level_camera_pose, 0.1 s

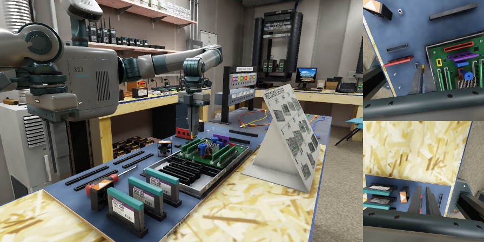R -269 216 438, 0 100 0, -81 0 59, 13. L 49 260 848, 0 100 0, 75 0 -66, 6. Camera 325, 0 24 97, 100 0 0
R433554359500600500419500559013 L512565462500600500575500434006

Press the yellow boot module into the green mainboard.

L519558457500600500578500438000
